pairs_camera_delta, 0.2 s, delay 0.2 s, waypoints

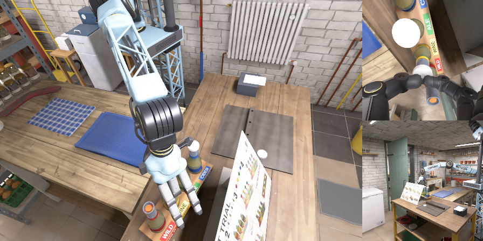R -51 195 609, -1 72 69, 58 57 -58, 0, tips 0 -13 155, 30 125 157, 0 11 157, -30 125 157. Base. Camera 776, -8 -67 -74

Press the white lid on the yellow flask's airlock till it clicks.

position x=+1 y=+10 z=+12 rotation rx=+0.5 ry=-0.4 rz=+0.3 grip=+8 thumb thumb_x=+0 thumb_y=-4 thumb_z=+6 index index_x=+0 index_y=+0 index_z=-1 middle middle_x=+0 middle_y=+4 middle_z=+6 ring ring_x=+0 ring_y=+1 ring_z=-1 | base forward=+0 left=-1 turn_left=+0.0
